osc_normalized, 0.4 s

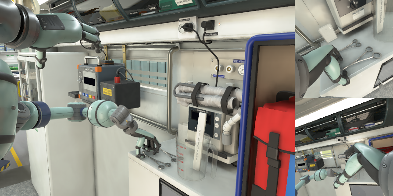R 412 -36 434, -25 81 -54, 76 51 42, 96, tips 15 -12 123, 21 106 124, 4 106 125, -13 107 122. L 530 406 -4, 14 -16 -98, -76 -65 -1, 24, tips 16 -20 106, 16 -74 108, 7 -43 75, -10 -40 66. Camera 651 -528 436, -13 97 -19, 99 14 0

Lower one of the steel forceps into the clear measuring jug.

[0.000, 0.000, 0.000, 0.000, 0.000, 0.000, -1.00, 0.000, 0.000, 0.000, 0.000, 0.000, 0.000, 0.000, 0.000, 0.000, 0.000, 0.000, 0.000, 0.000, 0.000, 0.000, 0.000, 0.000, 0.000, 0.64, 0.000, 0.000, 0.000, 0.000, 0.033, 0.000, 0.000, 0.000, 0.000, 0.000, 0.000, 0.000]
